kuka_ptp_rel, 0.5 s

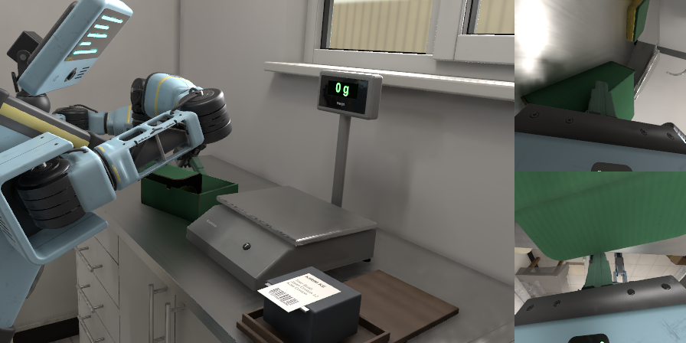R joints 140 8 -90 94 -61 93 -102, 396 34 130, -15 -2 -99, 15 -99 0, 0. L joints 120 31 -92 66 -40 63 -158, 637 77 77, -2 -80 -60, -1 -60 80, 0. Torso joints 379. Base. Camera -229 -1063 464, 67 70 -25, 73 -68 5

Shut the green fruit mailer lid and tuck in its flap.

R: PTP_REL {A1 -0.90, A2 0.24, A3 -2.04, A4 1.06, A5 -6.65, A6 -3.65, A7 -0.23}
L: PTP_REL {A1 -0.07, A2 -0.08, A3 -0.01, A4 -0.13, A5 0.01, A6 0.02, A7 -0.06}
